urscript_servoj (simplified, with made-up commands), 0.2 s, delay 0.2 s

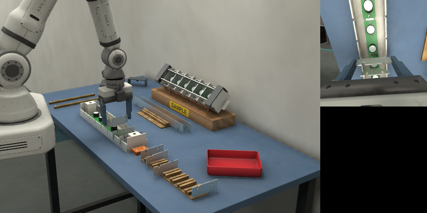R joints -8 28 139 0 13 -95, 402 47 65, 1 0 -100, 98 21 1, 86. Torso joints 532. Base. Camera 35 -1371 670, 33 87 -36, 94 -35 0
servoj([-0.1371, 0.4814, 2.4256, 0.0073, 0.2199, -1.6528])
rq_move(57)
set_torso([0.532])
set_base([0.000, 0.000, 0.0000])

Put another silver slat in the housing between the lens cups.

servoj([-0.1339, 0.4995, 2.4242, 0.0083, 0.2036, -1.6574])
rq_move(80)
